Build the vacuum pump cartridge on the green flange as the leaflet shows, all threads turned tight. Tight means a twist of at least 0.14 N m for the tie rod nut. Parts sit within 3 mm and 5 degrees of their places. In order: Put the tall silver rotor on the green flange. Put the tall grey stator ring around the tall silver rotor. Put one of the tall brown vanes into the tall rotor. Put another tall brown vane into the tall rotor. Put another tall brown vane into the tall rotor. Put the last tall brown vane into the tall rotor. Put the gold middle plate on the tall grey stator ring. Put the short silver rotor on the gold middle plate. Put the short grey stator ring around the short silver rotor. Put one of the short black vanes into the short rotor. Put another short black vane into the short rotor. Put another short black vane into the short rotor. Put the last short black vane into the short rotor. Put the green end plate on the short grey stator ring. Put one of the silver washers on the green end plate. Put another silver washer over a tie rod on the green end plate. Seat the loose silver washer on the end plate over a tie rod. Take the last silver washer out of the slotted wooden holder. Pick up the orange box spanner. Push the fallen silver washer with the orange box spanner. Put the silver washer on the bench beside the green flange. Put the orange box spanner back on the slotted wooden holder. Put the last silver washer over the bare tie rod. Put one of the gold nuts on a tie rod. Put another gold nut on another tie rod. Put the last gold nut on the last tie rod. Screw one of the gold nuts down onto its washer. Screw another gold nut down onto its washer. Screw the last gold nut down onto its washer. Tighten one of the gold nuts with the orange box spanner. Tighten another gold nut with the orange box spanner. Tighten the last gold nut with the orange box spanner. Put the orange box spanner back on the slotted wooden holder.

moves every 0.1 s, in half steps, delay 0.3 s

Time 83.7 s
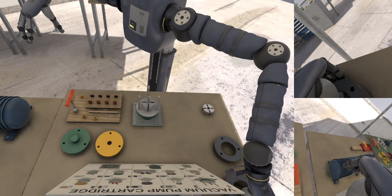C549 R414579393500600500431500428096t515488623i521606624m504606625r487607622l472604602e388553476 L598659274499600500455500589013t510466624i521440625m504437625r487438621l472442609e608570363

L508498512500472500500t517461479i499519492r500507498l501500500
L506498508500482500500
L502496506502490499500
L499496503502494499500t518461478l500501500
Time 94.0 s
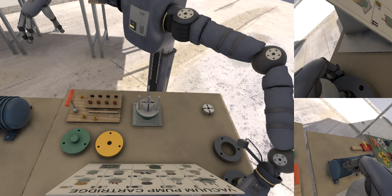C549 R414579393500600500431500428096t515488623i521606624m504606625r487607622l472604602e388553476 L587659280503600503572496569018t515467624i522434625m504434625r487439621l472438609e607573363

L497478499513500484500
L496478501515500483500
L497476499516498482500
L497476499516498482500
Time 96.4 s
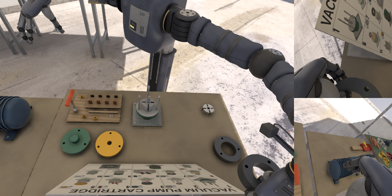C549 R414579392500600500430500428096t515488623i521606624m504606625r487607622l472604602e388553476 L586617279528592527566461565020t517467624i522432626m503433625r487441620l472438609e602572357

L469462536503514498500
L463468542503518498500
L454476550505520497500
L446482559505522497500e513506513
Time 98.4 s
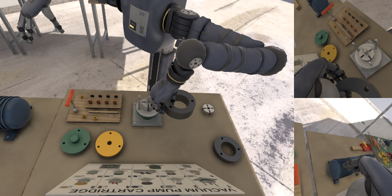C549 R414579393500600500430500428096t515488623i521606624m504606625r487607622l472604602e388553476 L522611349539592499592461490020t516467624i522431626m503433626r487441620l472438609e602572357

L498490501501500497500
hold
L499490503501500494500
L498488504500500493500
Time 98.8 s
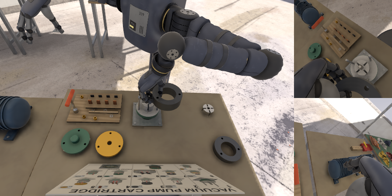C549 R414579393500600500430500428096t515488623i521606624m504606625r487607622l472604602e388553476 L518612354538592497591462485021t517467624i522431626m503432626r487441620l472438609e599572354

hold
L497488502498500494500
L499490503
L496490505
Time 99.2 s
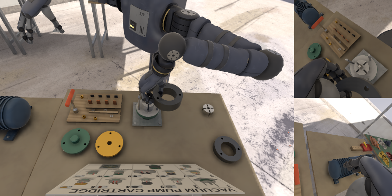C549 R414579393500600500430500428096t515488623i521606624m504606625r487607622l472604602e388553476 L518612354539592498591461485021t517467624i522431626m503432626r487441620l472438609e598572354

L479492526501508494500
L458494548501516494500e459490468
L452494554499516496500
L456492549498514494500
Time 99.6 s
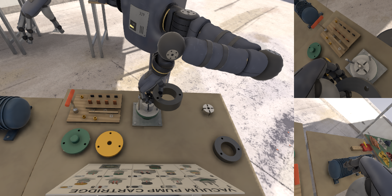C549 R414579392500600500430500428096t515488623i521606624m504606625r487607622l472604602e388553476 L518612354540592497591461484021t517467624i522431626m503432626r487441620l472438609e596571352

L463494542501514494500
L470494537501512494500
L477492530499510496500
L480492523499508496500
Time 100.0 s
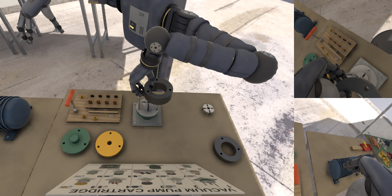C549 R414579393500600500430500428096t515488623i521606624m504606625r487607622l472604602e388554476 L507613365540592492587460472021t517467624i522431626m503432626r487441620l472438609e586569346

L485496517
L492498510
hold
L499492503
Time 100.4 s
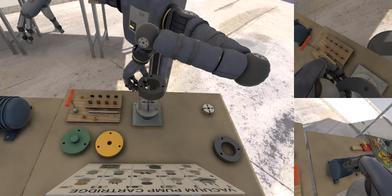C549 R414579393500600500430500428096t515488623i521606624m504606625r487607622l472604602e388554476 L503613370539591491585460467021t517467624i522431626m503432626r487441620l472438609e579569342

hold
L498490504498502497500
hold
hold
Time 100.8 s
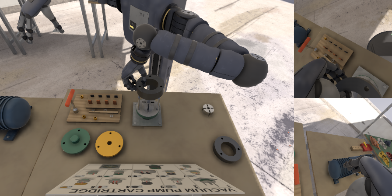C549 R414579392500600500431500428096t515488623i521606624m504606625r487607622l472604602e388554476 L503614370539591491585460467021t517467624i522431626m503432626r487441620l472438609e579569342

hold
hold
hold
L499490506
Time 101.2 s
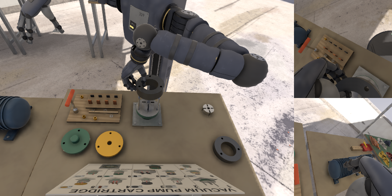C549 R414579393500600500430500428096t515488623i521606624m504606625r487607622l472604602e388554476 L503614370539592490585460466021t517467624i522431626m503432626r487441620l472438609e579569342

hold
hold
hold
L499500503498498501500
L498510501499496506500
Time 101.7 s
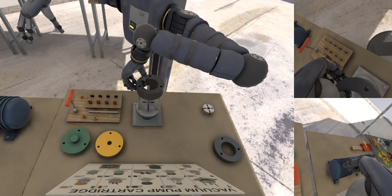C549 R414579393500600500430500428096t515488623i521606624m504606625r487607622l472604602e388554476 L503614371539592490585460466021t517467624i522431626m503432626r487441620l472438609e579569342

L500508500
L499500503
L498496504498500497500
L498496504
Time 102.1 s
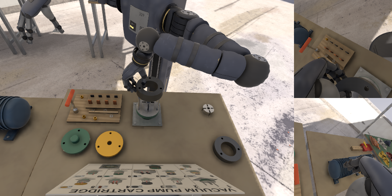C549 R414579393500600500430500428096t515488623i521606624m504606625r487607622l472604602e388554476 L503618370535593491587464467021t517467624i522431626m503432626r487441620l472438609e582571344

L498496504
L499498503
L499500503
L499502503
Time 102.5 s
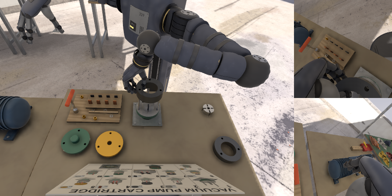C549 R414579393500600500430500428096t515488623i521606624m504606625r487607622l472604602e388554476 L503619370534593491588464468021t517467624i522431626m503432626r487441620l472438609e583571344

L498502504
L498502504
L499500503
L499498503
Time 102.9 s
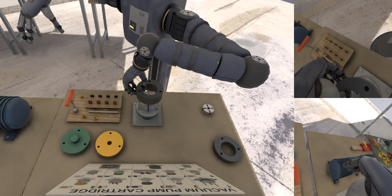C549 R414579393500600500430500428096t515488623i521606624m504606625r487607622l472604602e388554476 L503622370535593491588464468021t517467624i522431626m503432626r487441620l472438609e583572344

hold
L499494503
hold
hold
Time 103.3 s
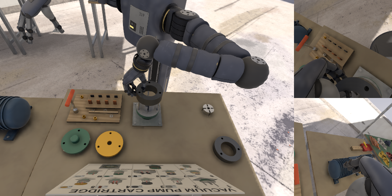C549 R414579393500600500430500428096t515488623i521606624m504606625r487607622l472604602e388554476 L503623370535593490588464468021t517467624i522431626m503432626r487441620l472438609e583572344

hold
L499504503
L499520503
L499530503
L499530503
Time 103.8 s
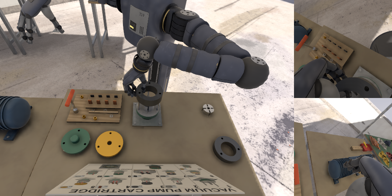C549 R414579393500600500430500428096t515488623i521606624m504606625r487607622l472604602e388554476 L503624370534593490588464468021t517467624i522431626m503432626r487441620l472438609e583573344

L499526503
L499522503
L499514503
L499508503
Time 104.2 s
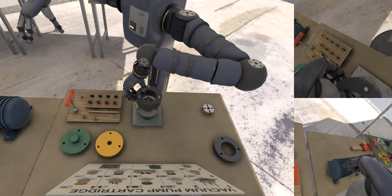C549 R414579393500600500430500428096t515488623i521606624m504606625r487607622l472604602e388554476 L503633370535593491588464468021t517467624i522431626m503432626r487441621l472438609e583575344

hold
hold
hold
Lt502468485i498523493m501512495
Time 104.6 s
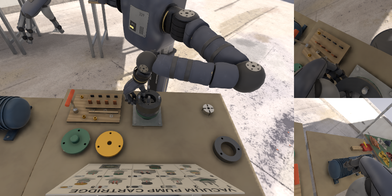C549 R414579393500600500430500428096t515488623i521606624m504606625r487607622l472604602e388554476 L503637370535593491588464468021t517467624i522431626m503432626r487441621l472438609e583577344

Lt501474489i499519494m501510496r500501500
Lt501478491i499517495m501509497
Lt500481493i499516496m501508497
Lt500483494i499515496
L499492503t500484494
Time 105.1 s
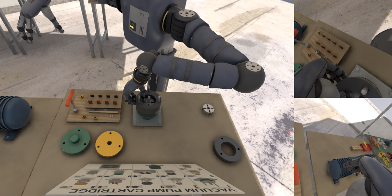C549 R414579393500600500430500428096t515488623i521606624m504606625r487607622l472604602e388554476 L503637370535593490588464468022t517467624i521430626m504431626r487440621l472438609e583576344

L501502502499500503500t500488496i500511497m500506498r500501500
L501502502t500496499i500503500m500502500
L501494502t500501500i500498500m500498500r500499500l500499500
Lt500503500i499497500m500497500r500497500l500497500
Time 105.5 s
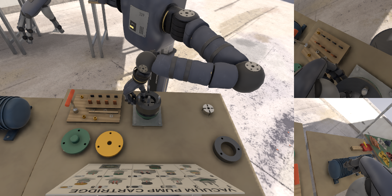C549 R414579393500600500430500428096t515488623i521606624m504606625r487607622l472604602e388554476 L503637370534594490588465468022t516468624i521430626m504432626r487440621l472438609e583577344

L502498499501500497500t500507501i499495500m500495500r500496500l500496500
Lt500506500i500495500m500496500r500495500l500495500
L501496502t500506500i500499500m500499500r500493500l500493500
L501488502i500504499m500503499
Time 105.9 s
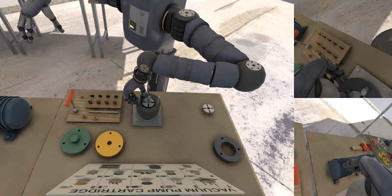C549 R414579393500600500430500428096t515488623i521606624m504606625r487607622l472604602e388554476 L503637370534593490588465468027t516470624i521427626m504429626r487437621l472436609e583576344

L500478500t499503500
L500466500t499501500i500504499
L500456500i500502500m500501500
L500448500
